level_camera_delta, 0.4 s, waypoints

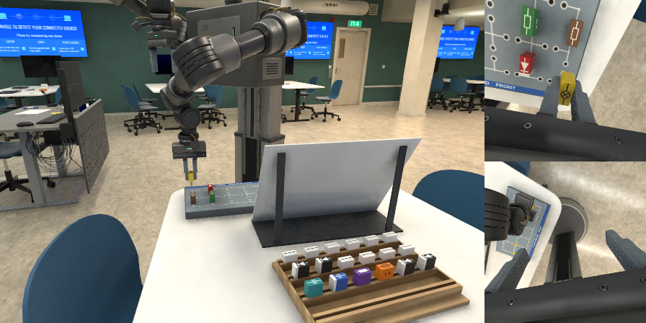R -271 24 1078, 0 100 0, -75 0 66, 110. L -180 380 961, 0 100 0, -98 0 -19, 16. Base. Camera 479, 0 32 95, 100 0 0

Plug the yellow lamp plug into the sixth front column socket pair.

R500500500 L501530501500500500484 B500500500
